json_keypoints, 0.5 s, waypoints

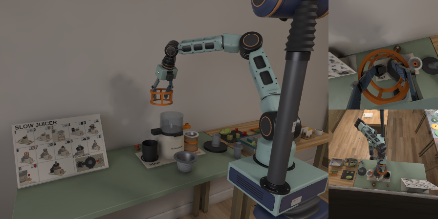R 625 197 1112, 41 2 -91, 5 -100 -1, 76. Base. Camera -467 737 1401, 85 -44 -29, -46 -89 1
{"arm": {"points": [576.1, 193.8, 1222.0, 622.8, 244.6, 1112.7, 627.3, 148.8, 1112.2]}, "base": [0.0, 0.0, 0.000]}

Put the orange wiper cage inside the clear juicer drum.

{"arm": {"points": [577.2, 132.7, 1182.3, 629.7, 177.7, 1072.7, 622.1, 79.8, 1072.8]}, "base": [-0.1, 0.1, 0.000]}
